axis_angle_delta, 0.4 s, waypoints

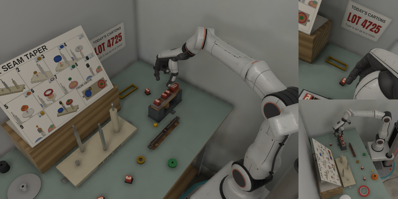R 593 -13 159, -3 22 -97, 99 11 0, 27, tips 22 33 177, 21 101 178, 9 61 103, -14 57 92, -31 56 82. Camera -52 585 920, 55 -44 -71, -63 -78 -1

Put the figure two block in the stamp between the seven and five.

position: 8.6 0.7 -3.7; rotation: -0.72 -0.06 -0.69 14.4; gripper: 2.7; thumb: 0.0 0.0 0.0; index: 0.0 -0.1 0.0; middle: 0.0 0.1 0.1; ring: 0.0 0.0 0.1; little: 0.1 -0.1 0.2
